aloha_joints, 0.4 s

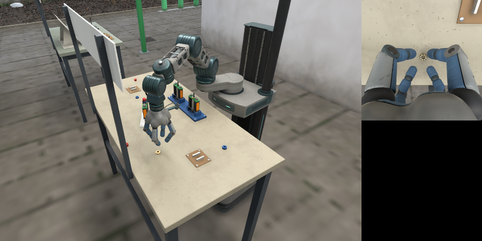R joints 22 -45 42 69 -1 70 -15, 654 132 76, -1 0 -100, 77 64 -1, 40, tips 0 -30 158, 30 0 157, 0 30 158, -30 0 158. Torso joints 575. Base. Camera 1042 828 732, -48 -66 -58, -80 60 -2
[0.377, -0.787, 0.736, 1.202, -0.013, 1.213, -0.266, 0.25, 0.000, -0.030, 0.158, 0.030, 0.000, 0.157, 0.000, 0.030, 0.158, -0.030, 0.000, 0.158, 0.575, 0.000, 0.000, 0.000]

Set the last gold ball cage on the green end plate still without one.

[0.324, -0.715, 0.808, 1.105, -0.005, 1.227, -0.292, 0.25, 0.000, -0.029, 0.158, 0.030, 0.000, 0.157, 0.000, 0.030, 0.158, -0.030, 0.000, 0.157, 0.575, 0.000, 0.000, 0.000]
